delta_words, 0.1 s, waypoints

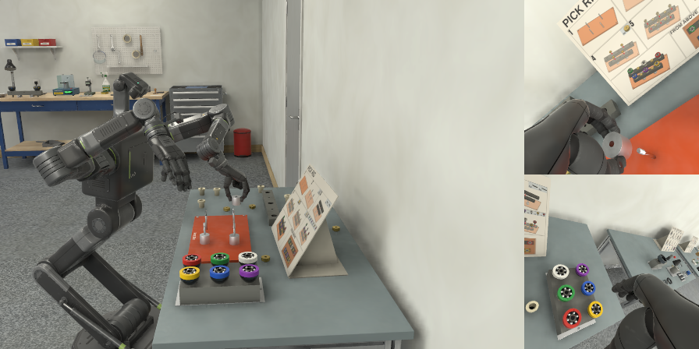R -257 386 1345, 0 100 1, 72 1 -70, 96, tips 15 -12 123, 21 106 124, 4 106 125, -13 107 122, -28 104 102. L -105 580 1788, 0 100 1, -100 0 -8, 27, tips 15 -25 124, 24 -67 126, 6 -66 125, -10 -43 56, -22 -42 51. Base. Camera 706, 0 26 97, 100 1 0

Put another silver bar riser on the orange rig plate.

R up 1 away 1 ccw 1 L left 11 down 1 near 23 ccw 1 close 15t502477493i498514496m500510497r500500500l501501501 B500500500
